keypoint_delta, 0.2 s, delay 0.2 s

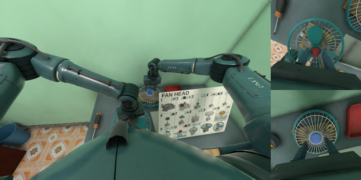R 112 496 456, 1 100 1, 100 -1 7, 56. L -21 439 188, 0 100 0, 95 0 31, 44. Base. Head -8 48. Camera 1371, 0 74 67, 100 0 0

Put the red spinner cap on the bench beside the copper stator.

R500493500500500500500500499 L499505500502499500502499499 B500500500
